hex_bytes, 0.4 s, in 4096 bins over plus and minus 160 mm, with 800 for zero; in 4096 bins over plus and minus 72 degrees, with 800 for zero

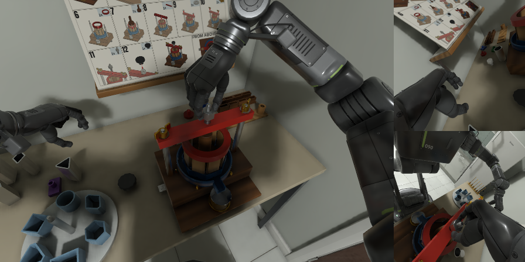R 30 294 329, 0 100 0, -75 0 -66, 16, tips 15 24 125, 15 68 126, 7 44 74, -10 40 66, -21 39 60. L -331 398 344, 10 97 24, -36 26 -90, 44, tips 15 -17 125, 23 -77 126, 6 -76 125, -10 -41 66, -21 -39 60. Base. Head -13 43. Camera 579, 1 74 67, 100 -2 0

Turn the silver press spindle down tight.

8047FB8047FD802A8FFE180082B7F18027D97EE8017FF7D78007FF7D280A8017D48008008008008008008A0800800800800800800800800800800800800800800800800800800800800
